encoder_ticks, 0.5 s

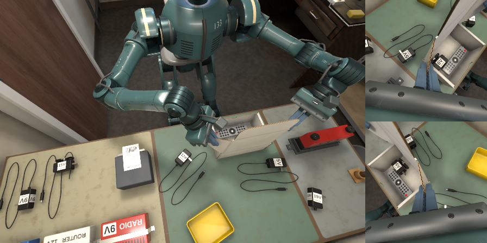R joints 85 34 -60 91 -93 81 -4, 555 -79 165, 33 49 -81, 85 -53 2, 3. L joints 78 43 -48 88 -90 89 -20, 562 183 163, 31 -50 -81, -87 -49 -2, 3. Torso joints 254. Base. Camera 706 -229 679, -43 11 -90, 24 97 1
3019,2434,1363,3080,990,2972,2007,3,2934,2534,1504,3044,1022,3055,1825,3,254,0,0,2048

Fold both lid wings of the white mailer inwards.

3046,2425,1315,3195,844,2992,2353,3,2930,2563,1477,3196,900,3024,2137,3,254,0,0,2048
